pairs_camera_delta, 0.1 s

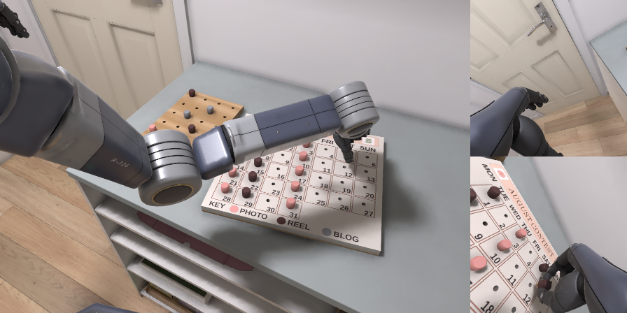R 248 -9 745, 33 69 64, 11 -71 70, 6, tips 15 30 124, 16 58 125, 7 45 63, -10 43 55, -22 42 50. L -529 -260 778, 3 71 70, -23 69 -69, 96, tips 15 12 123, 21 -106 124, 4 -106 125, -13 -107 122, -28 -104 102. Base. Camera 1353, -3 -71 -70

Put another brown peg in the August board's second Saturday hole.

R: position x=-1 y=+10 z=+11 rotation rx=+0.0 ry=-0.1 rz=+0.0 grip=-6 thumb thumb_x=+2 thumb_y=+16 thumb_z=-5 index index_x=+3 index_y=-16 index_z=-6 middle middle_x=+0 middle_y=+0 middle_z=+0 ring ring_x=+0 ring_y=-1 ring_z=+0 little little_x=+0 little_y=+0 little_z=+0 | L: position x=+0 y=+0 z=+0
